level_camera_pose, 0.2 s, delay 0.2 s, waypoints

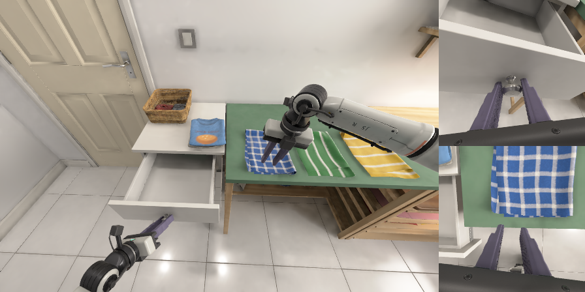R 181 446 372, -12 99 12, 97 14 -19, 30. L -212 660 242, 32 58 75, 89 -45 -3, 34. Base. Head 0 45. Camera 1339, 0 71 71, 100 0 0
R545611343488599512597514481030 L447665311532558575589455497034 B500500500 E500500

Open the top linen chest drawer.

R545611343488598513597514481030 L447665307532558575589455497026 E500495
